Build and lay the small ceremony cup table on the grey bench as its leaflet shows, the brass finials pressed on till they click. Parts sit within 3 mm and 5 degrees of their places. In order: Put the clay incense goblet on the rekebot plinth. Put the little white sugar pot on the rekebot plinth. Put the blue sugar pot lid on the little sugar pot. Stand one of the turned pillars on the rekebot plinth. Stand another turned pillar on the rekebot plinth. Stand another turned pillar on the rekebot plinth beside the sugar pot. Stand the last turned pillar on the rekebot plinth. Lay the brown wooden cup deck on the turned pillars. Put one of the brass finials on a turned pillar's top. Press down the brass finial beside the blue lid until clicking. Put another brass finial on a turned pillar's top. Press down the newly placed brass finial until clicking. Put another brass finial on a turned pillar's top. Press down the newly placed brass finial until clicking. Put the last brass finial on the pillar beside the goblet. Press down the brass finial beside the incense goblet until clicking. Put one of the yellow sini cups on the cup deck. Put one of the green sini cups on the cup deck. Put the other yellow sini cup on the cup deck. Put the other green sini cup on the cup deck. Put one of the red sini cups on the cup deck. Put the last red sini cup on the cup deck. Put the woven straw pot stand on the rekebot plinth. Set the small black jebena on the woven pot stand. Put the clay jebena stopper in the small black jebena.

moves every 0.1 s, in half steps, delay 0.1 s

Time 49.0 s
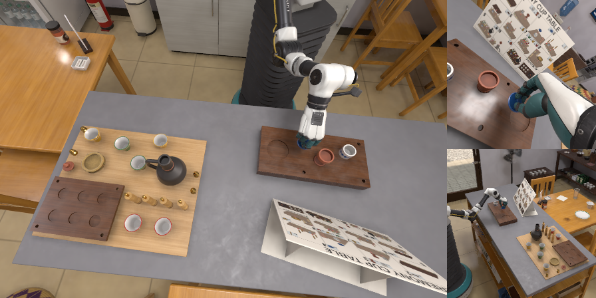C566 R586663330500600500493500400006t516536625i524556625m506556626r490543556l478542551e576652424

R617494498500488500500
R618496500500488500500t499511496
R615496500499488498500
R617496501499490498500
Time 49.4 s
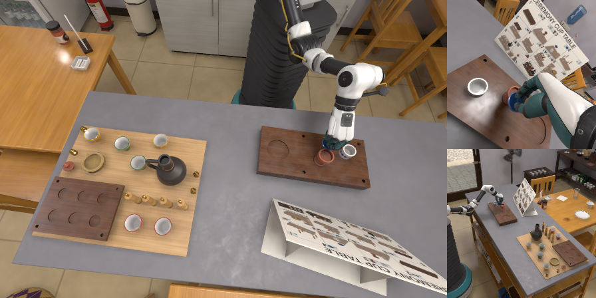C566 R609663330500600501501501400006t516536625i524556625m506556626r490543556l478542551e591645425

R608500500497490500500
R598510501498490501500
R571524502
R537536501500496500500t499512496m500492496
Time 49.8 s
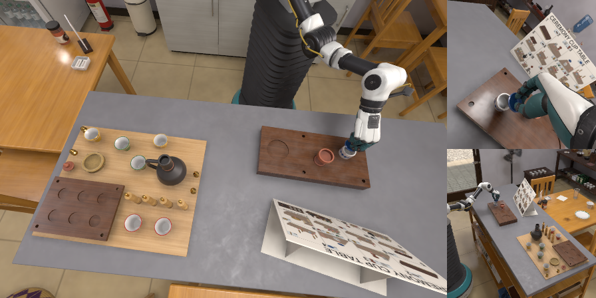C566 R628665329499600500507500400006t515536625i524556625m506556626r490543556l478542551e601638426

R511534501t499514496i499494498
hold
hold
hold
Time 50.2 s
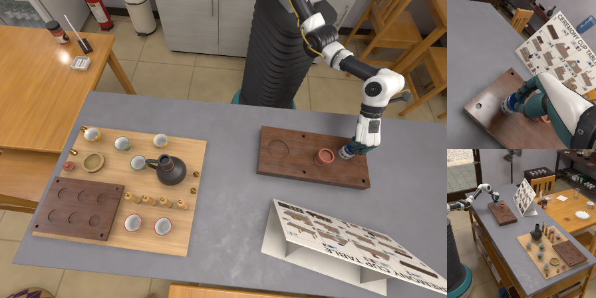C566 R629670329500600500508500400006t515536625i524556625m507557626r490543556l478542551e601639427

hold
R501504504
R498514504
R498518504
R500516503
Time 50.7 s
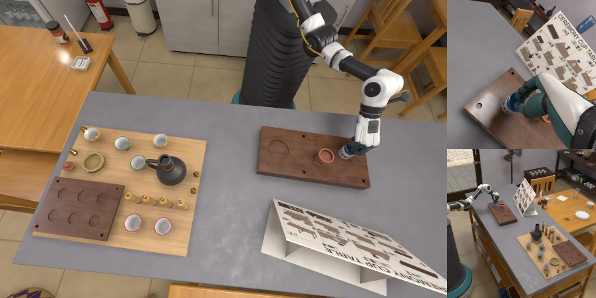C566 R629672329500600500508500400006t515536625i524556625m507557626r490543556l478542551e600640427

hold
hold
R500496503
hold
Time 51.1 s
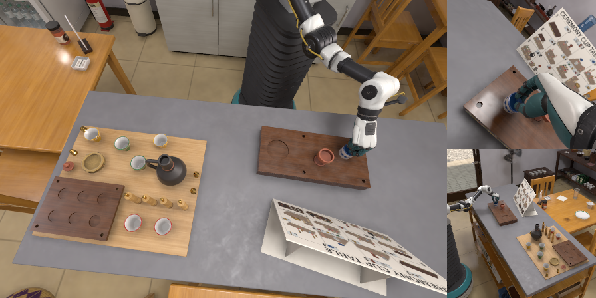C566 R629674329500600500508500400006t515536625i524556625m507557626r490543556l478542551e600641427

hold
hold
hold
R500498503
Rt500514495m499491496
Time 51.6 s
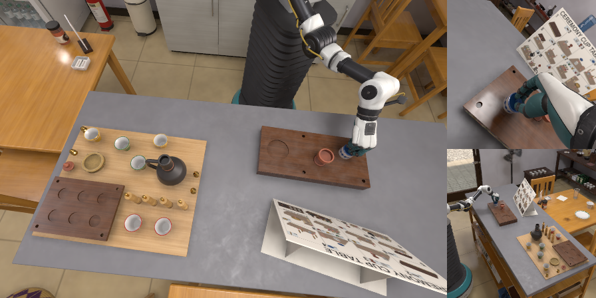C566 R629674329500600500508500400006t515536625i524556625m507557626r490543556l478542551e600641427

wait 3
Rt500507498i499497499m500496498
Rt500500501i500500501m501500500
Rt500498500i500502500m500502500
R500498503t500496500i500504500m500504500
Rt500490499i501513500m499511499r500499502l500499501
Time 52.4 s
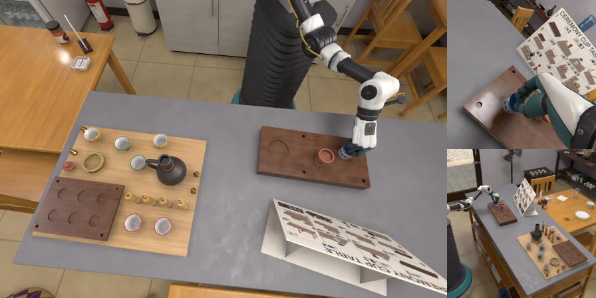C566 R629674329500600500508500400009t516534625i524558626m506558626r490543556l478542551e600641427

Rt499484499i500516499m500515499r500498506l501497503
Rt499484498r500499504l501498505
Rt500493499i499508499m500505500r500499503
Rt500500501i499501500r500499505l500500502
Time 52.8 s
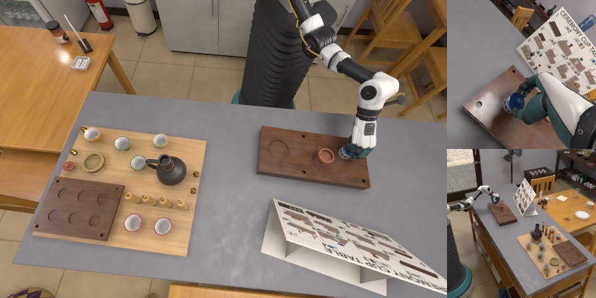C566 R628674329500600500508500400039t515519623i524573625m506572625r490541560l479539555e600641427

Rt500503501i500498500l500500502
Ri500497501r500500504
Rt500502500m500499500l500500502
R495486504500502500500
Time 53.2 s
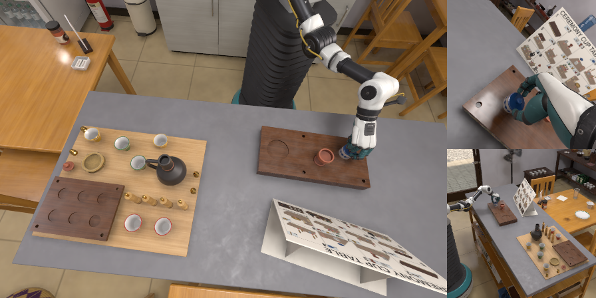C566 R628674329500600500508500400037t515521624i524572625m506572625r490540565l478539557e600641427

R484470503m501499500l501500502
R460458501500506500500
R426458501500510500500
R399462499500514500500
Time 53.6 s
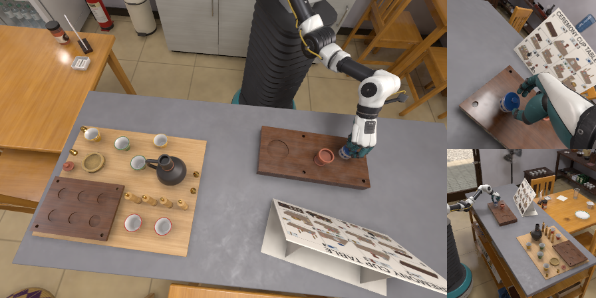C566 R623669329500600500505500400035t515522624i524572626m507571625r490540566l479539559e597642427

R386462499500514500500m499500500
R385464500500516500500
R385466500500516500500
R385472500500516500500
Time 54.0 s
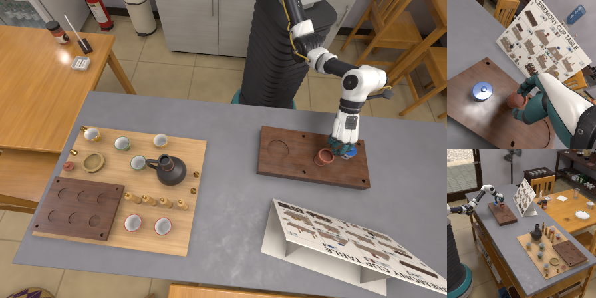C566 R601663328500600500495500400035t515522624i524572626m506571625r490540566l479539559e585647424

R383476499500516500500
R382484500501516502500
R381488499501516502500
R383490499500516500500
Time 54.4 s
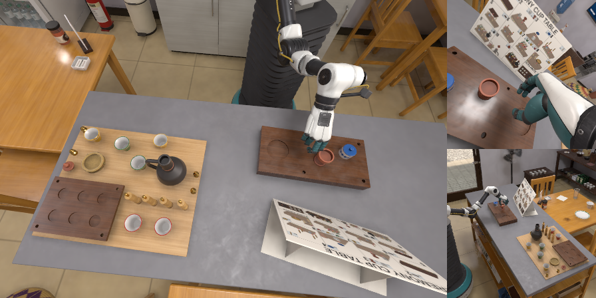C566 R578660328500600500484500401035t515522624i524572626m506572625r490540566l479539559e571649421

R385494500500516500500
R400496501500514500500
R423496500500510500500
R453496502498506501500
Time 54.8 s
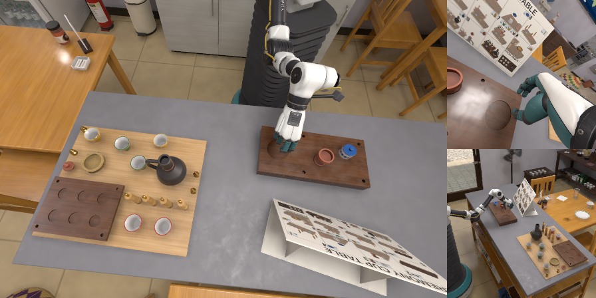C566 R557659327500600500474500403035t515522624i524572626m506572625r490540566l479539559e558649421

R478496502
hold
hold
hold
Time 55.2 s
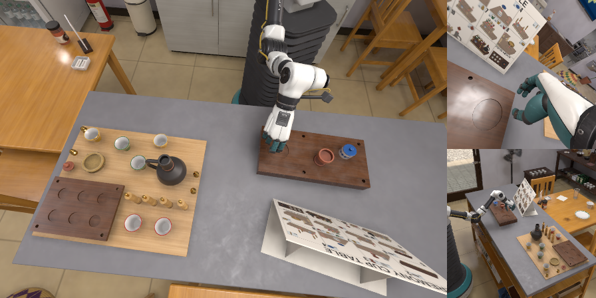C566 R552659327500600500472500404035t515522624i524572626m506572625r490540566l479539559e556649421

hold
B500497501
B499491503
B498484505
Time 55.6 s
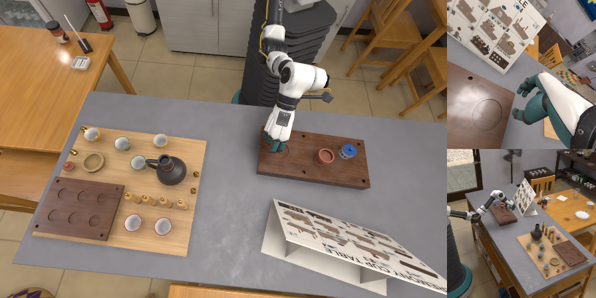C566 R552659326500600500473499404035t515522624i524572626m506572625r490540566l479539559e555649420

B497478506
B496472508
B495466510
B495461512
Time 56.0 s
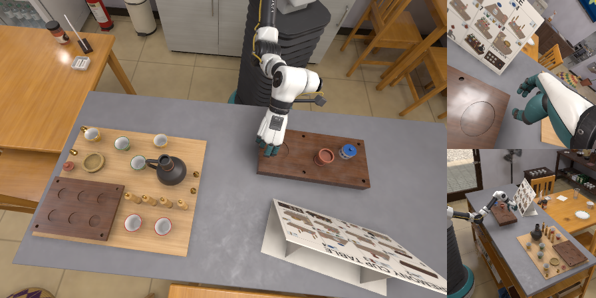C566 R545659322500600500475500403035t515522624i524572626m506572625r490540566l479539559e546649416

B495457512
B494454513
B494451515
B494449515
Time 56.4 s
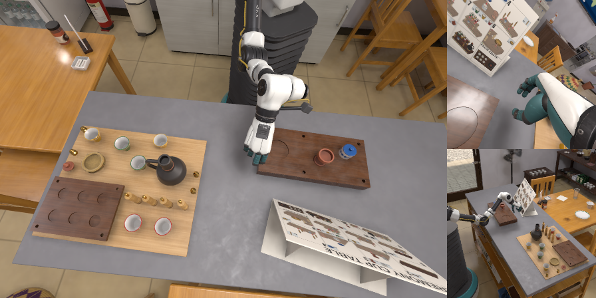C566 R533659313500600500479500402035t515522624i524572626m506572625r490540566l479539559e532649408

B493448515
B493448515
B494448516
B494449515
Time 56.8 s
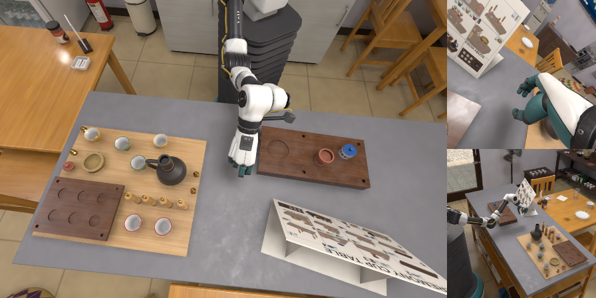C566 R522659305500600500483500401035t515522624i524572626m506572625r490540566l479539559e516649399

B494452514
B494457513
R505494506500500500500 B495460512
B495465510
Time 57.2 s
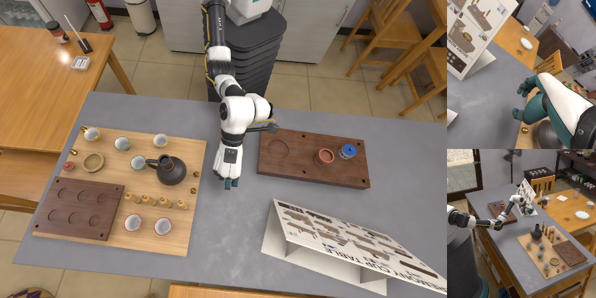C566 R512659296500600500487500401035t515522624i524572626m506572625r490540566l479539559e502649390

R503494503 B496470508
B497476507
B498482505
B498489503
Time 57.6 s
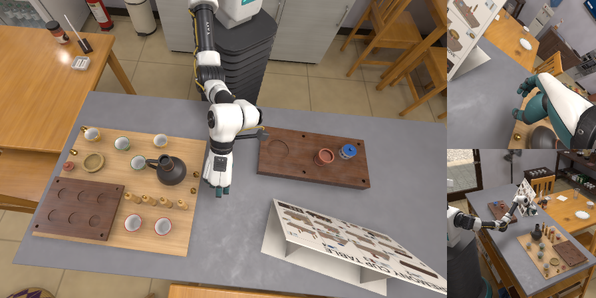C566 R507659291500600500489500401035t515522624i524572626m506572625r490540566l479539559e495648385

hold
hold
hold
hold
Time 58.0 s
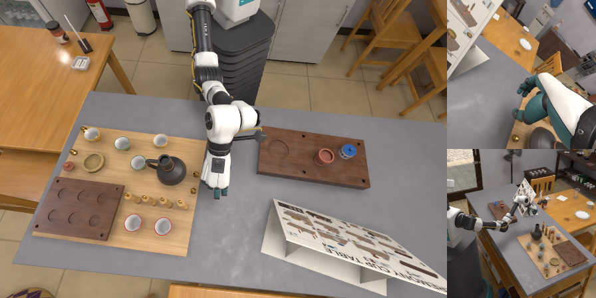C566 R507659291500600500489500401035t515522624i524572626m506572625r490540566l479539559e494649384

hold
R474498500500504500500
R450496499500506500500
R419494496500510500500
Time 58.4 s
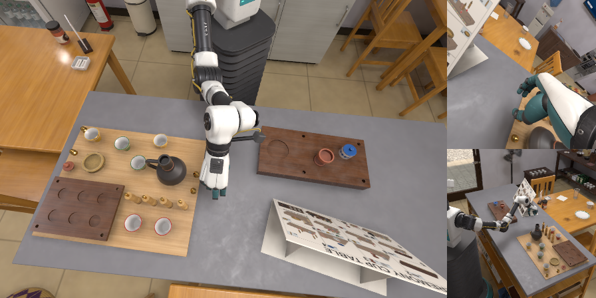C566 R502659290500600500487500401035t515522624i524572626m506572625r490540566l479539559e491649384

R400494494500512500500
R387496494500516500500
R383496492500516500500
R383496492500516500500
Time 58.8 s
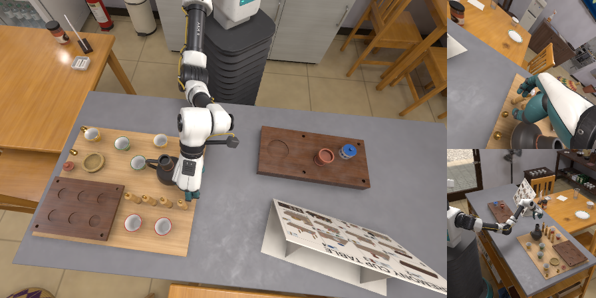C566 R478659288500600500477500403035t515522624i524572626m506572625r490540566l479539559e477647384

R383496492500516500500
R381496493498516501500
R384496493498516501500
R383496492500516500500
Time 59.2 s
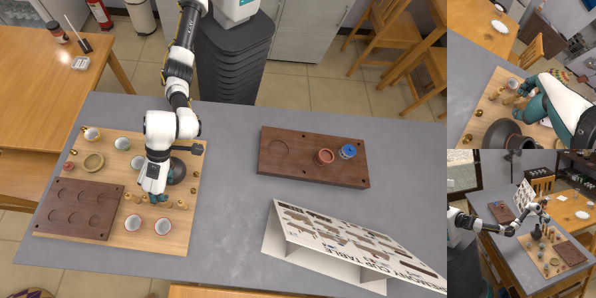C566 R458659286500600500468500405035t515522624i524572626m506572625r490540566l479539559e464642384

R386496492500516500500
R387496494498514501500
R395498494498514501500
R423506497498510501500
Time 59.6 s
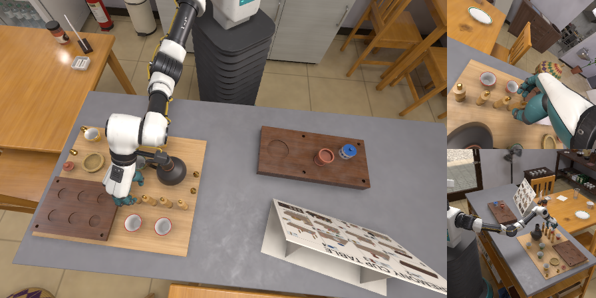C566 R436659284500600500459501409035t515522624i524572626m506572625r490540566l479539559e457635383

R456516500500506500500
R484514503
R498504504498502501500
hold
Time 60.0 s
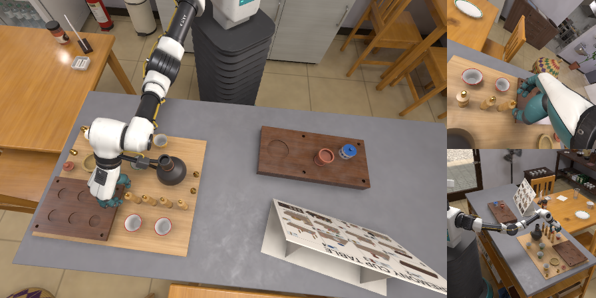C566 R430662283500600500456500410035t515522624i524572626m506572625r490540566l479539559e457633382

hold
R499494506
hold
hold
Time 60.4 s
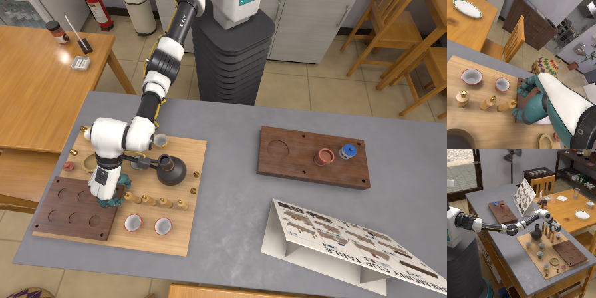C566 R430662283500600500456500410035t515522624i524572626m506572625r490540566l479539559e457633383

R502494506
hold
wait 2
R502518506
R502538506
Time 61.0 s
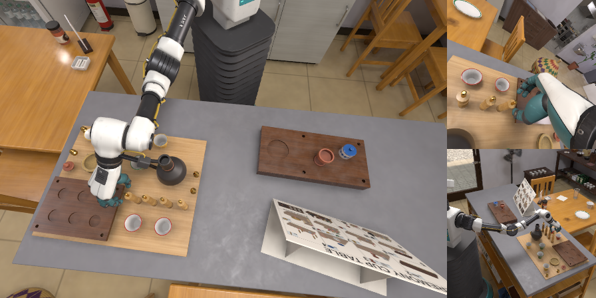C566 R430663283500600500456500410035t515522624i524572626m506572625r490540566l479539559e457634383

R504556505
R503558503
R502550506
R501536507
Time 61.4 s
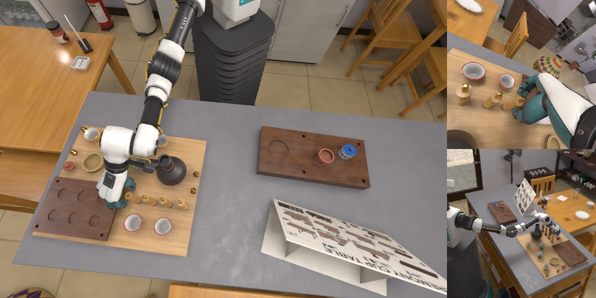C566 R430675284500600500456500410035t515522624i524572626m506572625r490540566l479539559e457638384

R502518506
hold
hold
hold
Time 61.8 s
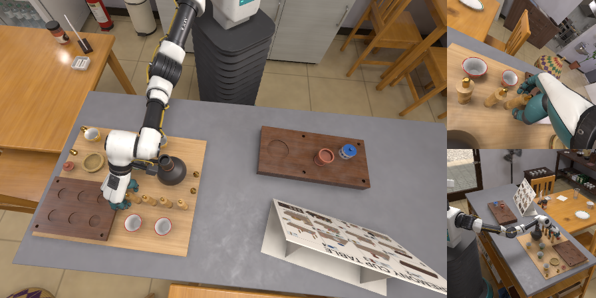C566 R431677284500600500456500410035t515522624i524572626m506572625r490540566l479539559e457639385

Rt500505500i500494500m500495500
hold
Rt500505500i500494500m500495500
Rt500504500i500494500m500495500
Rt500504500i500494500m500495500
